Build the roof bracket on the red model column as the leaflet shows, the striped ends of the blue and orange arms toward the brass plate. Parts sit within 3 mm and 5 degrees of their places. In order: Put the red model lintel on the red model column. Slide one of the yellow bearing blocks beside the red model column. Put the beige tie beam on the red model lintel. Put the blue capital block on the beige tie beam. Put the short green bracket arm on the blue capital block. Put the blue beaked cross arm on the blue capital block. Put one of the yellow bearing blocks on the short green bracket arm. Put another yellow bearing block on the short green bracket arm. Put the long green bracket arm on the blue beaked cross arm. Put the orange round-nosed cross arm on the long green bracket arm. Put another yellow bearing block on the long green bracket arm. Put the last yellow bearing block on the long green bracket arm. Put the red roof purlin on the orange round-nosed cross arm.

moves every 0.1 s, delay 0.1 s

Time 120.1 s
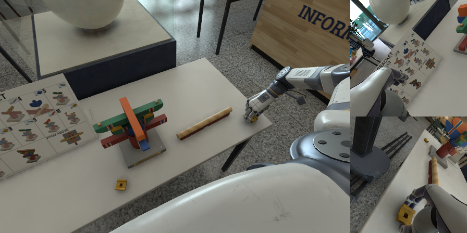C555 R593671369500600500410500457035t515522625i524571625m507572625r490540566l478539559e607571323 L380600272500600500516500401096t515512623i521394624m504394625r487393622l472396602e378553166

Ri499491498r500500497l501501497
R500496500t501516496i499490498m500492497r500500497
R498489500500501500500r500500497l500500498
R493478499500504500500r500500497l500500498
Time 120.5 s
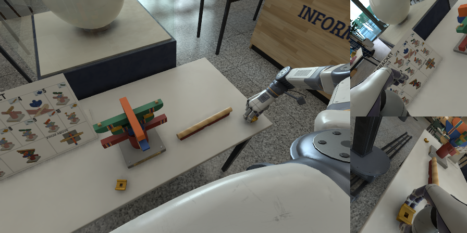C555 R593671369500600500410500456031t515525624i523571625m506571625r490540562l479540556e607571323 L380600272500600500516500401096t515512623i521394624m504394625r487393622l472396602e378553166

R486470497500507500500m500492498r500500497l500500498
R474465495500512500500
R464464493500516500500r500501497l500501498
R456465492500519501500
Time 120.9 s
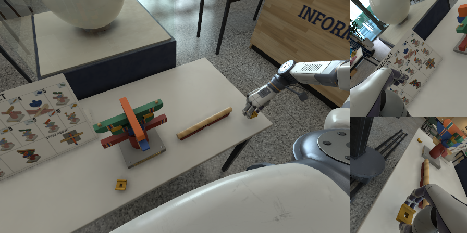C555 R588661368501600500406500465031t515524624i523570625m506571625r490540559l479540554e614563317 L380600272500600500516500401096t515512623i521394624m504394625r487393622l472396602e378553166

R454467491500519501500
R452469491500519501500r499501499l500501498
R451469490500520500500
R450470490500520500500
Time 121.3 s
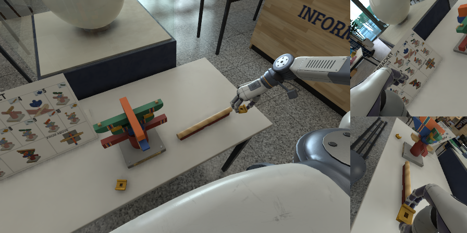C555 R570648365500600500401500489031t515524624i523570625m507571625r490541557l478541552e621556309 L380600272500600500516500401096t515512623i521394624m504394625r487393622l472396602e378553166

R450470491500520501500r500501499
R450471491500520501500
R450471490499520501500
R450471490499520501500
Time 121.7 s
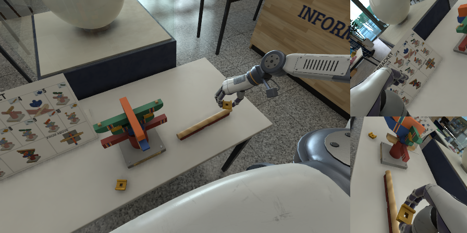C555 R551636361501600501401501516031t515524624i523570625m507571625r490542556l478542551e624553305 L380600272500600500516500401096t515512623i521394624m504394625r487393622l472396602e378553166

R449471490500520501500
R450472491500521501500
R449473491500521500500
R449473491500521500500
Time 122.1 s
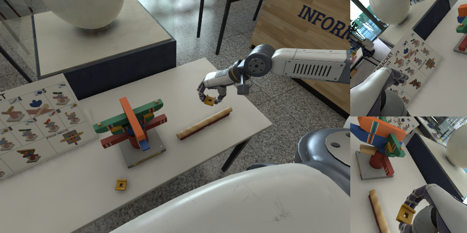C555 R531625357500600500409500541031t515524624i523570625m507571625r490543556l478542550e622554308 L380600272500600500516500401096t515512623i521394624m504394625r487393622l472396602e378553166

R449473491500520500500e474508536
R449474491500520501500e464506541
R448474491500520500500
R447476490500521500500
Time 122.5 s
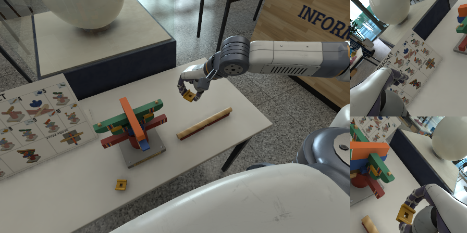C555 R512614353500600500423500564031t515524624i523570625m507571625r490543556l478542550e612558321 L380600272500600500516500401096t515512623i521394624m504394625r487393622l472396602e377553166

R448478491500520500500
R452484491500518500500
R461492493500515500500
R475500495500510500500
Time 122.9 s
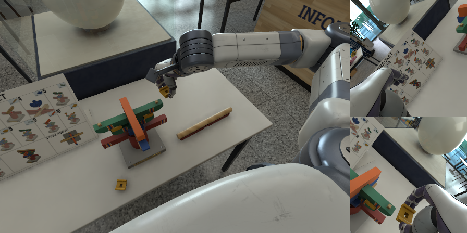C555 R492606349500600500443500582031t515524624i523570625m507571625r490543556l478542550e590560338 L380601272500600500516500401096t515512623i521394624m504394625r487393622l472396602e378553166

R487504497500505500500
R496504499
R499502500
hold
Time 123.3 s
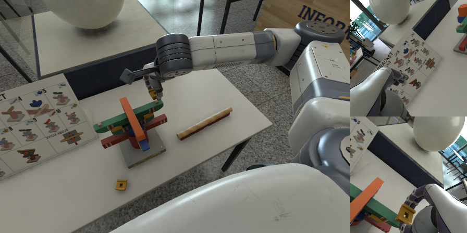C555 R485606347500600500451500587031t515524624i523570625m507571625r490543556l478542550e579562342 L380600272500600500516500401096t515512623i521394624m504394625r487393622l472396602e378553166

R500501500500500500500
R500500500
R500503500500501500500
R500508499
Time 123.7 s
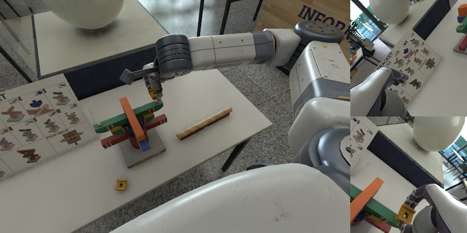C555 R485607347500600500451500587031t515524624i523570625m507571625r490543556l478542550e579562342 L380601272500600500516500401096t515512623i521394624m504394625r487393622l472396602e378553166

R500513499499501500500e499501500
R500515500499501499500e497504500
R500513500e498504500
R500510499500501500500
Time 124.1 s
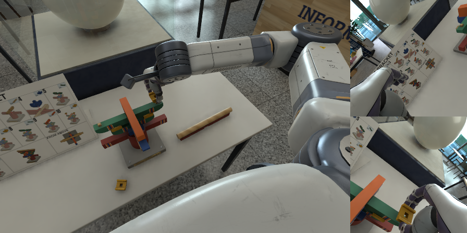C555 R485611347500600500452500588031t515524624i523570625m507571625r490543556l478542550e579563342 L380601272500600500516500401096t515512623i521394624m504394625r487393622l472396602e378553166

R500505500
R500505500
R500505500
R500505500
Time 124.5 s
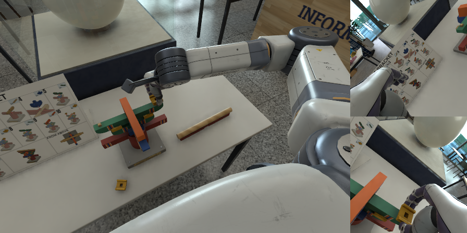C555 R485614347500600500453500588031t515524624i523570625m507571625r490543556l478542550e579565342 L380601272500600500516500401096t515512623i521394624m504394625r487393622l472396602e378553166

R500504500
hold
R501501500500501500500
hold
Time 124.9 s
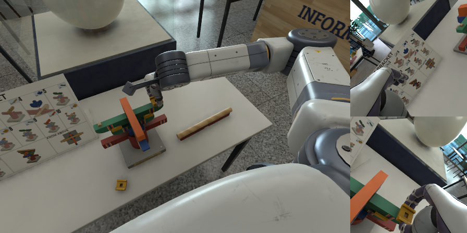C555 R485616347500600500453500588031t515524624i523570625m507571625r490543556l478542550e579566342 L380601272500600500516500401096t515512623i521394624m504394625r487393622l472396602e378553166

R500500500
Rt500512497i500494499m500494498
Rt500504500i500498500m500498500
Rt500499500i500501500m500501500
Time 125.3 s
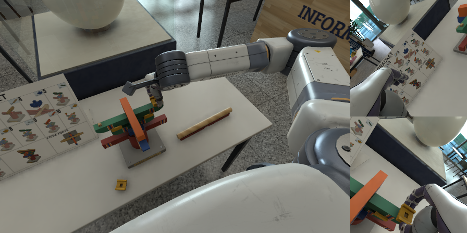C555 R485616347500600500454500589032t514524624i524570625m507571625r490543556l478542550e579566342 L380601272500600500516500401096t515512623i521394624m504394625r487393622l472396602e378553166

Rt500497500i500503500m500503500
Rt500496500i500505500m500505500
Rt501493500i500506500m500506500r500500503l500498504
Rt501495500i500504500m500504500r500499503l500499503
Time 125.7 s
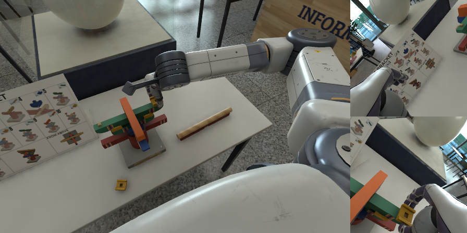C555 R485616347500600500454501589040t514520624i524574625m507575625r490543556l478542551e578566342 L380601272500600500516500401096t515512623i521394624m504394625r487393622l472396602e378553166

Rr500498507l501498506
R500499500r500499504l501499503
R500495500r500500504
R500489499t500499500i500501500m500501500r500500502l500500502
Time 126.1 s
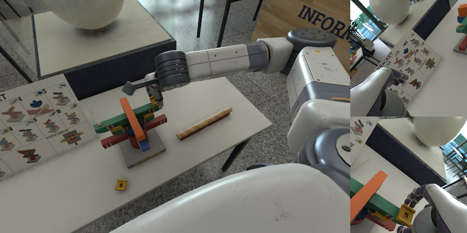C555 R485615347500600500454501589046t515516624i524577625m507578625r490541562l479539556e578566342 L380601272500600500516500401096t515512623i521394624m504394625r487393622l472396602e378553166

R497480495r500500502
R494473490500502500500t500497500i500503500m500502500r500500502
R487470479500504500500l500500502
R480472469500506500500e460488513
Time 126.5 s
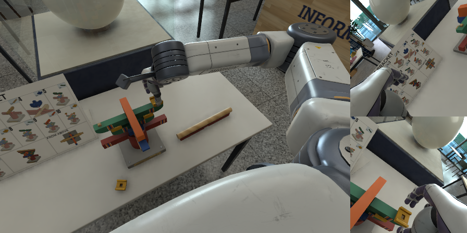C555 R483607345500600500455500589050t515514624i524579625m507579625r490541565l478539558e576563343 L380601272500600500516500401096t515512623i521394624m504394625r487393622l472396602e377553166

R474479459500507499500r500499501e445491514
R471487454500507499500e435487511
R469496451500507500500l501500500e431477507
R470503451500507500500e430466501
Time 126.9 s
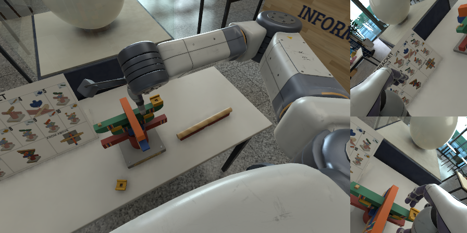C555 R474600328500600500463500593052t515513624i524580625m507580625r490540566l478539560e558559347 L380601272500600500516500401096t515512623i521394624m504394625r487393622l472396602e378553166

R471510453500508500500e431467496
R473518455499508499500e430485488
R475527458499507499500
R476533462500507500500
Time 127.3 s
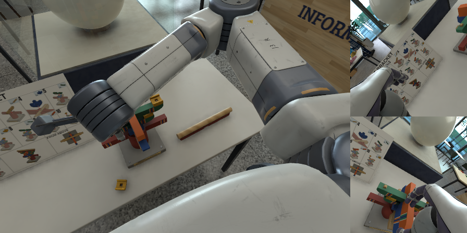C555 R463604310501600500473500596052t515513624i524580625m507580625r490540566l479539560e530549346 L380601272500600500516500401096t515512623i521394624m504394625r487393622l472396602e378553166

R479541467500507501500
R482545471500508501500
R486550476500508500500e468534481
R488552480500507500500e474534480
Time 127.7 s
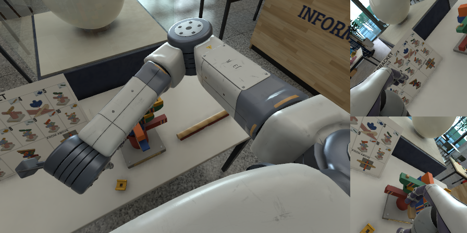C555 R455621297500600500483500599052t515513624i524580625m507580625r490540566l479539560e510560338 L380601272500600500516500401096t515512623i521394624m504394625r487393622l472396602e378553166

R491554485500507500500e485542482
R493556488499507500500e497558481
R495556492500507501500e508567479
R497556494500507501500e514566477
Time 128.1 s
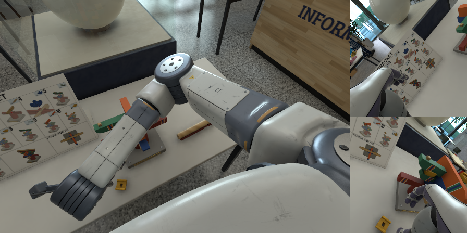C555 R452642291501600499493501600052t515513624i524580625m507580625r490540566l479539560e504577331 L380601272500600500516500401096t515512623i521394624m504394625r487393622l472396602e378553166

R499552496500506501500e514553478
R500546498500505500500e513542480
R499531500e509526486
R500520500500502500500
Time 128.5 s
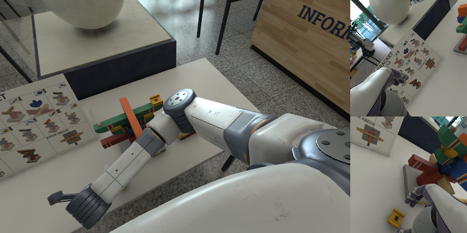C555 R451661290501600499501501600052t515513624i524580625m507580625r490540566l479539560e508598322 L380600272500600500516500401096t515512623i521394624m504394625r487393622l472396602e378553166

R500508501
hold
R500500500
hold
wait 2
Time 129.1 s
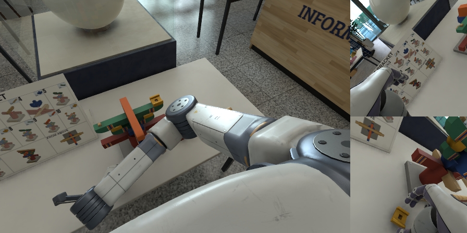C555 R451665290500600500502500600052t515513624i524580625m507580625r490540566l479539560e510602320 L380601272500600500516500401096t515512623i521394624m504394625r487393622l472396602e378553166

R500503500
R500507500
R500512500
R499515500501500501500
R500515501e504509494
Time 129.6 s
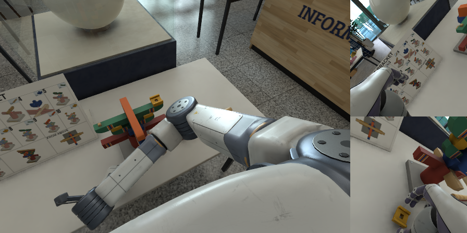C555 R451667290500600499502501600052t515513624i524580625m507580625r490540566l479539560e510603319 L380601272500600500516500401096t515512623i521394624m504394625r487393622l472396602e378553166

R500511500e504508495
hold
R500502500
hold
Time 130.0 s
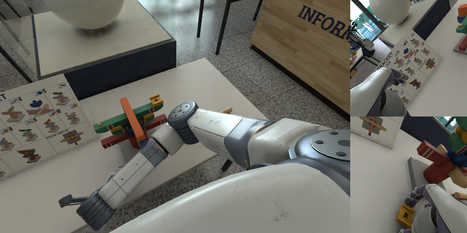C555 R451672290500600500502500600052t515513624i524580625m507580625r490540566l479539560e511606317 L380601272500600500516500401096t515512623i521394624m504394625r487393622l472396602e378553166

Rt500512500i500488500m500488500
hold
Rt500501500i500499500m499499500
Rt500505499i499499499m499499499r500500499l500500499
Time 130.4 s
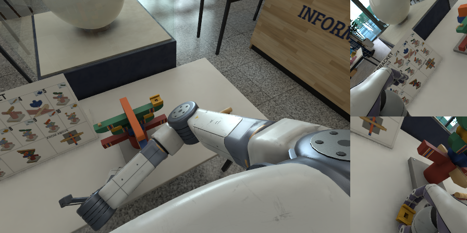C555 R451672290500600500502500600034t515522625i524571625m507570625r490540566l479539560e511606317 L380601272500600500516500401096t515512623i521394624m504394625r487393622l472396602e378553166

Rt501513497i499495499m499495498r500500497l500500497
Rt501519496i499490499m500490498
Ri499491499r500500497l501500497
Rr500500497
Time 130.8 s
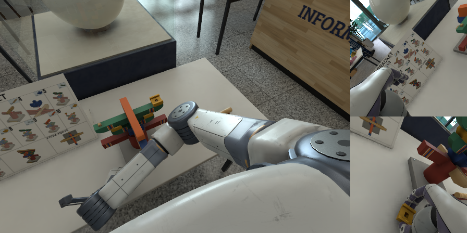C555 R451672290500600500502500600031t515524624i523571625m506571625r490540563l479539557e511606317 L380601272500600500516500401096t515512623i521394624m504394625r487393622l472396602e378553166

R500498500m500492497l501501498
R500493500r500500497l500500498
R500483500500498500500l500500498
R500471500500497500500r500501497l500500498
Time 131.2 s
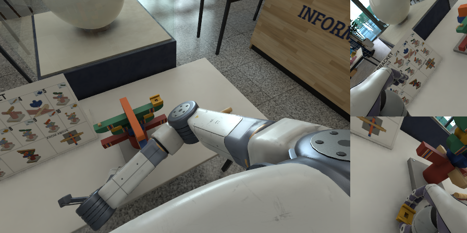C555 R451670290499600500502500600031t515524624i523570625m506570625r490540560l479540554e511606318 L380601272500600500516500401096t515512623i521394624m504394625r487393622l472396602e378553166

R500460501500495500500e497482514
R499451503500493500500e496476517
R498447505500491499500r499501499l500501499e497473519
R498445507500490499500e497468520
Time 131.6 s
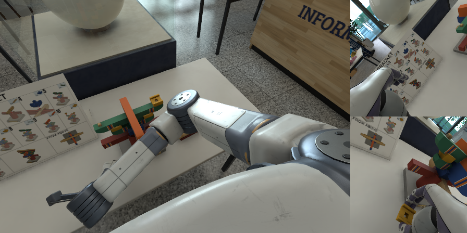C555 R451654291499600500494500600031t515524624i523570625m506570625r490541558l479540553e511600323 L380601272500600500516500401096t515512623i521394624m504394625r487393622l472396602e378553166

R497444510500489500500e495456523
R496445513500489500500r500501499l500501499e493439526
R495447517500489500500e495428525
R494448520500489499500e501421523
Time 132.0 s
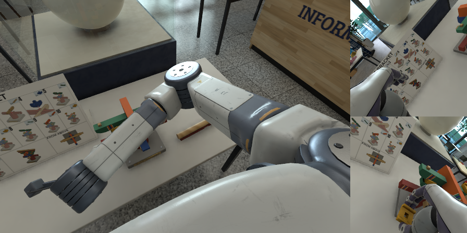C555 R449632295499600500479499598031t515524624i523570625m506570625r490542557l478541551e509583331 L380601272500600500516500401096t515512623i521394624m504394625r487393622l472396602e378553166

R493450525500489499500e511429519
R492453530500490500500e520445516
R490458535499490500500e527462514 Le500501500
R489465540499489500500e531472513
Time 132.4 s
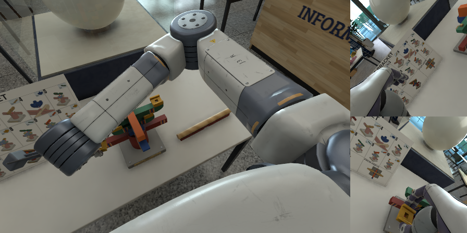C555 R446614305500600501465499594031t515524624i523570625m506570625r490542556l478542551e512556339 L380601272500600500516500401096t515512623i521394624m504394625r487393622l472396602e378553166

R488475541500490500500
R490488538500491500500
R492499529500494500500
R495506518500496501500
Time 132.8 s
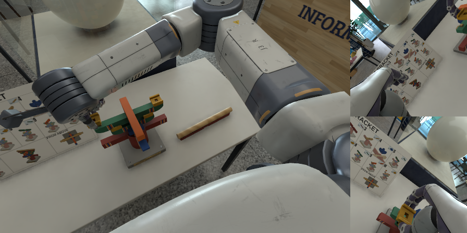C555 R442605320500600500453500588031t515524624i523570625m506570625r490542556l478542551e522548343 L380600272500600500516500401096t515512623i521394624m504394625r487393622l472396602e378553166

R498507507
hold
hold
hold
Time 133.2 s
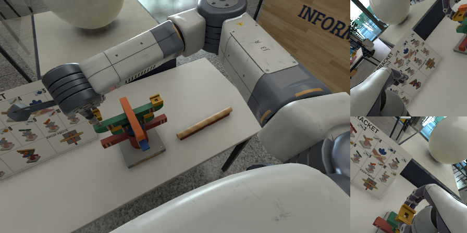C555 R441606323500600500451500587031t515524624i523570625m506570625r490542556l478542551e525549344 L380600272500600500516500401096t515512623i521394624m504394625r487393622l472396602e378553166

hold
R500505500
R500510500500499502500
R500515500
R500516500499499503500
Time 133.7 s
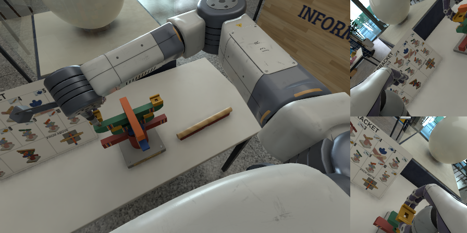C555 R441608323499600500451499587031t515524624i523570625m506570625r490542556l478542551e525550345 L380600272500600500516500401096t515512623i521394624m504394625r487393622l472396602e378553166

R500512500
R500507500
R500504500
R500505500
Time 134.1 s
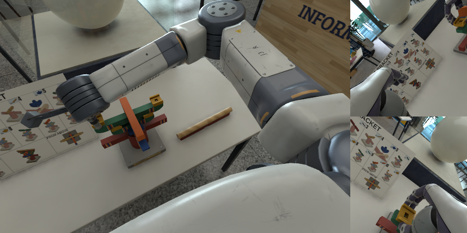C555 R441613323496600499450499587031t515524624i523570625m506570625r490542556l478542551e526554345 L380600272500600500516500401096t515512623i521394624m504394625r487393622l472396602e378553166

R500505500
R500505500
Re499497500
hold
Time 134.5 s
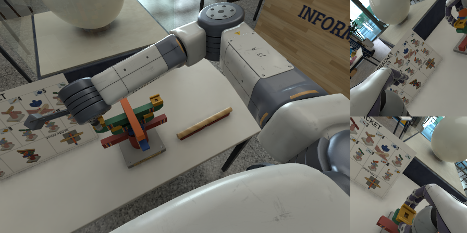C555 R441615323496600499450499587031t515524624i523570625m506570625r490542556l478542551e526555345 L380600272500600500516500401096t515512623i521394624m504394625r487393622l472396602e378553166

R500500500
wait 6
Rt501508498i500496499m500496499
Rt501500500i500499500m500499500
Rt500498500i500502500m500502500
Rt500496500i500505500m500504500
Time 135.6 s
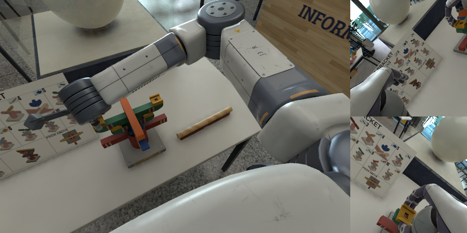C555 R441615323496600499450499587033t515523624i523570625m506570625r490542556l478542551e526554345 L380600272500600500516500401096t515512623i521394624m504394625r487393622l472396602e378553166

Rt500494500i500507500m500507500r500499502l500499501
Ri500505500r500497503l500500503
Rt500497500m500503500r500499506l500499503
Rl501498506
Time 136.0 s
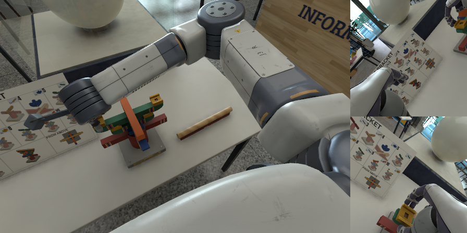C555 R441615323496600499450499587045t515517624i523577626m506577625r490541558l478541552e526554345 L380600272500600500516500401096t515512623i521394624m504394625r487393622l472396602e378553166

R500498500r500499503
R500493500r500500502l500500503
R504484501t500504500i500498500m500499500r500500503l500500502
R510475503t500509499i500496499m500497499r500501501l501500500
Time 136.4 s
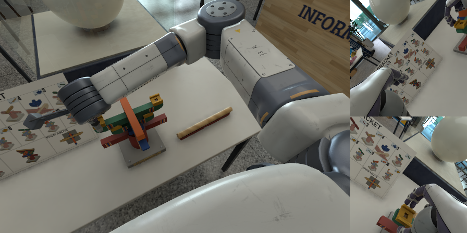C555 R441614323496600499450499587046t515516624i523577626m507577625r490540563l478539558e526553345 L380600272500600500516500401096t515512623i521394624m504394625r487393622l472396602e378553166

R521470507t500502500i500499500m500499500r500500502l501499501
R533471512t500507499i500496499m500496499r500501500l500500499
R544476517500500499500t500497501i500500501m500499501r500500501l500500501e549483506
R551481520r500500501e559486504
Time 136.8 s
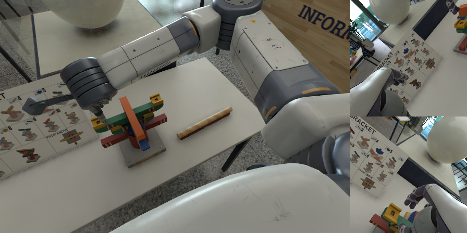C555 R448603326496600499450499587038t515522624i523575625m506575625r490540565l479539559e535548347 L380600272500600500516500401096t515512623i521394624m504394625r487393622l472396602e378553166

R554486520500499499500e564492500
R555491520e567498495
R556494520e568499489
R556497521500500499500e569501484
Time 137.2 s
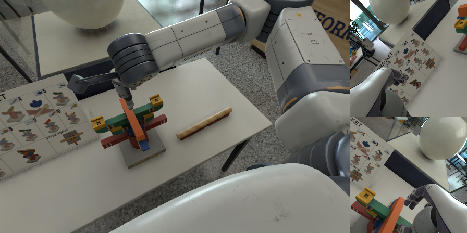C555 R468598334497600499450499586040t515520625i523575626m507574625r490540566l479539560e559545347 L380601272500600500516500401096t515512623i521394624m504394625r487393622l472396602e378553166

R556500521e568504478
R556504521
R556509520500499499500
R554513519
